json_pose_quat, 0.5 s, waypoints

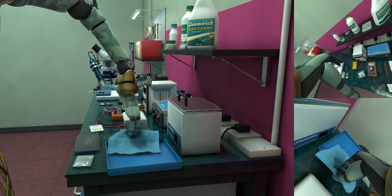R 383 -297 801, 17 19 -97, -65 -72 -26, 0, tips 13 31 104, 17 41 105, 3 40 105. L 449 -30 1202, 0 0 -100, -100 0 0, 81, tips 13 10 103, 18 -89 104, 3 -89 105. Camera -161 -748 1045, 79 58 -19, 59 -81 -1
{"right": {"position": [0.383, -0.297, 0.801], "rotation": [0.122, -0.925, 0.356, -0.046], "gripper": 0.000, "thumb": [0.013, 0.031, 0.104], "index": [0.017, 0.041, 0.105], "middle": [0.003, 0.040, 0.105]}, "left": {"position": [0.449, -0.030, 1.202], "rotation": [0.000, -0.707, 0.707, 0.001], "gripper": 0.081, "thumb": [0.013, 0.010, 0.103], "index": [0.018, -0.089, 0.104], "middle": [0.003, -0.089, 0.105]}}

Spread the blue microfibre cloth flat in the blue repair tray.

{"right": {"position": [0.393, -0.291, 0.813], "rotation": [0.142, -0.922, 0.355, -0.054], "thumb": [0.013, 0.040, 0.101], "index": [0.017, 0.034, 0.102], "middle": [0.003, 0.037, 0.104]}}
